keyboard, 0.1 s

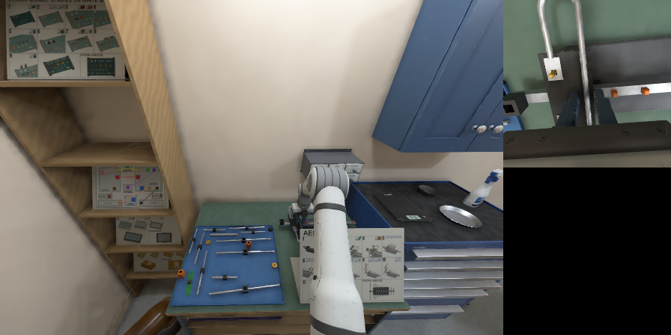R 278 753 669, 1 100 0, 100 -1 2, 24. Base. Camera 1619, 0 51 86, 100 0 0

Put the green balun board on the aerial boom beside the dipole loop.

> r11
